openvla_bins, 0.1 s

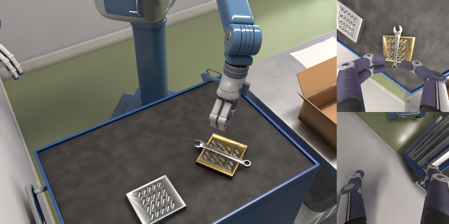R -521 -129 1098, 2 71 71, 96 18 -20, 126, tips 0 -75 146, 12 74 147, -12 74 147. L 146 29 963, -11 84 54, 49 -43 76, 28, tips 0 23 130, 12 -22 131, -12 -22 131. Camera 839, -2 -70 -71

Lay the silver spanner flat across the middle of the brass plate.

done
